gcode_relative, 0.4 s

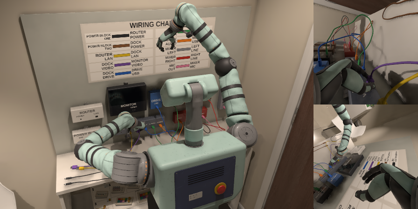R 523 -81 621, 45 -30 -84, 28 94 -19, 31, tips 13 17 105, 17 61 105, 4 61 105. L 613 56 107, 60 3 -80, 0 100 4, 7, tips 15 -25 105, 13 -52 105, 6 -38 52. Base. Camera -510 346 921, 82 -30 -48, -34 -94 1

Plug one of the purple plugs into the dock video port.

T1 G91 G1 X0.2 Y-0.3 Z-0.3
T2 G91 G1 X2.9 Y0.3 Z0.0 A0.1 B-0.1 C0.0 S0.0
